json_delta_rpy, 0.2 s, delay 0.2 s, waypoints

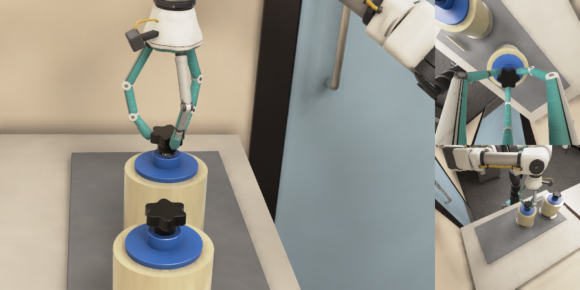R 501 -200 1063, 0 -2 -100, 26 -96 2, 43, tips 0 -26 198, 25 15 199, -25 16 199. Base. Camera 604 780 1524, -16 -89 -43, -99 15 7

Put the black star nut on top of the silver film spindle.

{"arm": {"position": {"x": 1.0, "y": -0.6, "z": -1.5}, "rotation": {"roll": 0.1, "pitch": 0.1, "yaw": -62.0}, "grip": 0.16, "thumb": {"thumb_x": 0.0, "thumb_y": 23.1, "thumb_z": -7.2}, "index": {"index_x": -36.0, "index_y": -19.0, "index_z": -15.0}, "middle": {"middle_x": 33.6, "middle_y": -20.9, "middle_z": -13.7}}, "base": {"forward": 0.0, "left": 0.2, "turn_left": 0.0}}
